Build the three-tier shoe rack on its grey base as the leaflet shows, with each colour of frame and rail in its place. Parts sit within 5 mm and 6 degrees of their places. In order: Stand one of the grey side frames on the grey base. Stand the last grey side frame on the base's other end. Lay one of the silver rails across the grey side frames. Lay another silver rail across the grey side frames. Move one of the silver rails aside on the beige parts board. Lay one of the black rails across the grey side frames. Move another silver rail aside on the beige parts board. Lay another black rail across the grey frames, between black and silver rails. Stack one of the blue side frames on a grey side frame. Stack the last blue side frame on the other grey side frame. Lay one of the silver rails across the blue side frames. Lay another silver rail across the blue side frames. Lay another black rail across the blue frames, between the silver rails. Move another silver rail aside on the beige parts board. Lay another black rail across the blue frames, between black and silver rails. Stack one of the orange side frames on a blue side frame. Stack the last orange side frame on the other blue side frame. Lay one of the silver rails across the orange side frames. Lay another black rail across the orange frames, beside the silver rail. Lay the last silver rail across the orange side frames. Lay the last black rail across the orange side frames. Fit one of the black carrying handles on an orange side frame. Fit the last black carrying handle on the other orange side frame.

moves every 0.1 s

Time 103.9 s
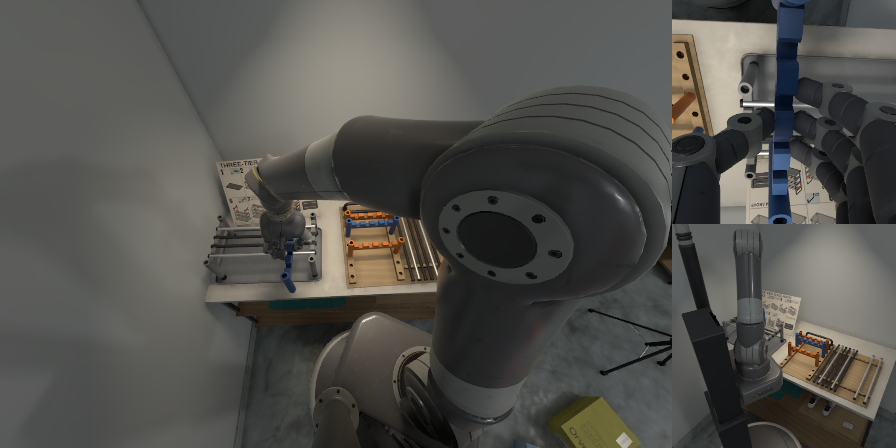C557 R462651328494600500400494496011t500482675i530516678m500516678r470516678e528528273 E524557

hold
hold
hold
R504501510
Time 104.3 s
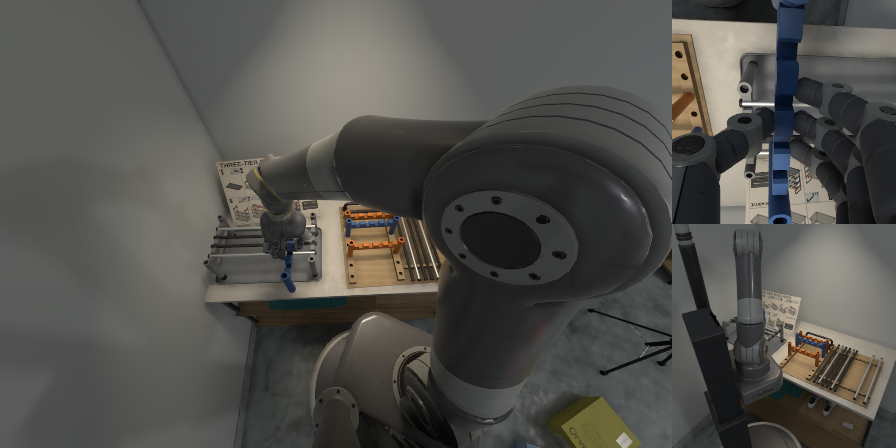C557 R462651328493600501400493496011t500482675i530516678m500516678r470516678e528528273 E524557

R509502522
R513503534
R516503540
R518503543
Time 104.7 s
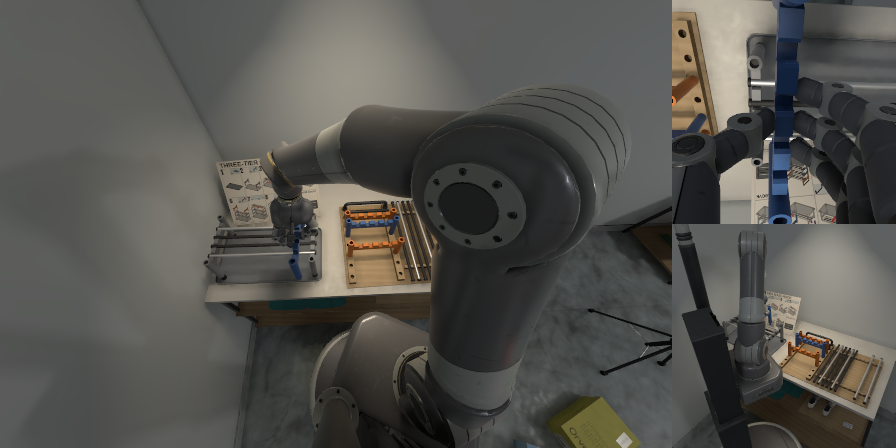C557 R467652341493600500400493496011t500482675i530516678m500516678r470516678e528530280 E524557

R518503543500500501500
R514504537
R511506529
R507509517
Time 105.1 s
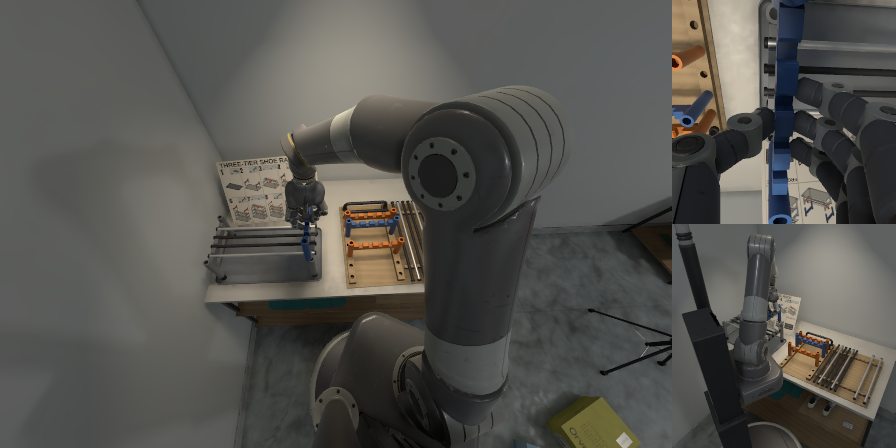C557 R473654356493600500400493496011t500482675i530516678m500516678r470516678e529535289 E524557

R503512507
R501513502
R500514500
R500513500
